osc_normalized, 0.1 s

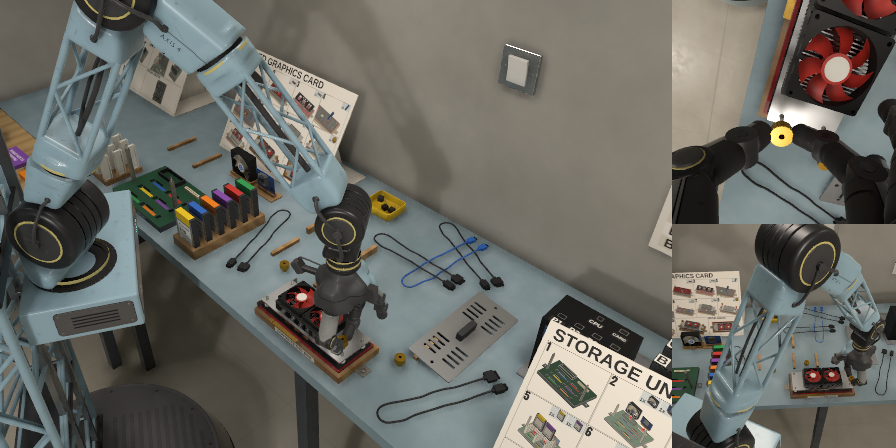R 524 -256 92, 1 -1 -100, 74 67 0, 16, tips 0 -23 175, 30 95 177, 0 16 177, -30 96 175. Base. Camera 275 -1038 983, 23 76 -61, 96 -28 0

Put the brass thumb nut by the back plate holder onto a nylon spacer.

[0.004, -0.002, -0.013, 0.000, 0.000, 0.000, 0.99, 0.000, 0.000, 0.000, 0.000, 0.000, 0.000, 0.000, 0.000, 0.000, 0.000, 0.000, 0.000, 0.000, 0.000, 0.000]
